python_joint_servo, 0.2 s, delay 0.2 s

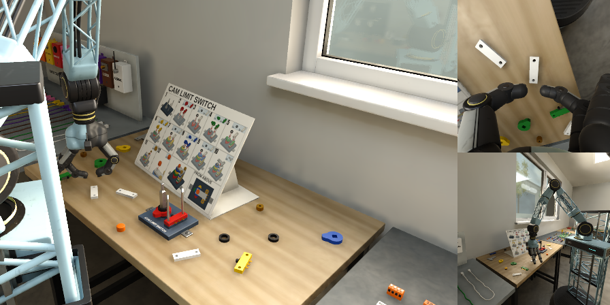R joints 51 35 29 128 -40 26 -73, 506 -218 49, 0 0 -100, 10 99 0, 21, tips 0 -23 158, 30 124 158, 0 21 160, -30 121 161. Torso joints 550. Camera -610 -166 636, 83 -37 -43, -39 -92 3
arm.servo_j([0.893, 0.611, 0.512, 2.240, -0.707, 0.455, -1.273])
arm.gripper.move(0.021)
arm.move_thumb(0.000, -0.023, 0.158)
arm.move_index(0.030, 0.124, 0.158)
arm.move_middle(0.000, 0.021, 0.160)
arm.move_ring(-0.030, 0.121, 0.161)
torso.move(0.550)

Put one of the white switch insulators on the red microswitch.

arm.servo_j([0.884, 0.621, 0.515, 2.234, -0.719, 0.457, -1.271])
arm.move_index(0.030, 0.124, 0.157)
arm.move_middle(0.000, 0.021, 0.161)
arm.move_ring(-0.030, 0.125, 0.156)
